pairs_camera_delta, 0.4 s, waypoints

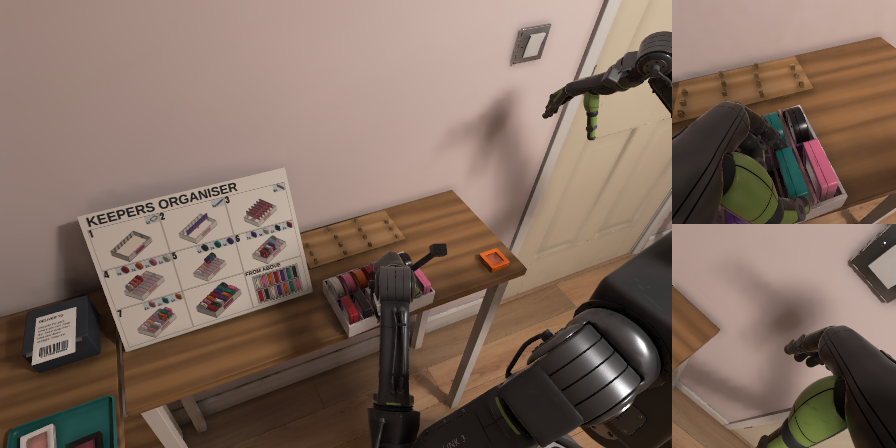R 544 -234 1031, 1 73 69, -54 -58 61, 96, tips 15 -12 123, 21 106 124, 4 106 125, -13 107 122, -28 104 102. L 161 128 992, 46 48 75, 42 62 -66, 33, tips 15 -12 124, 15 -77 125, 7 -45 63, -10 -42 56, -22 -41 51. Base. Camera 1621, -1 -73 -69

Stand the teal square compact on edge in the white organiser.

R: rotation rx=+0.1 ry=+0.0 rz=+0.0 | L: position x=+0 y=+0 z=+0 rotation rx=-0.1 ry=+0.0 rz=+0.0 grip=+5 thumb thumb_x=+0 thumb_y=+3 thumb_z=+0 index index_x=+0 index_y=-4 index_z=+0 middle middle_x=+0 middle_y=+0 middle_z=+0 ring ring_x=+0 ring_y=+0 ring_z=+0 little little_x=+0 little_y=+0 little_z=+0 | base forward=+0 left=+0 turn_left=+0.0
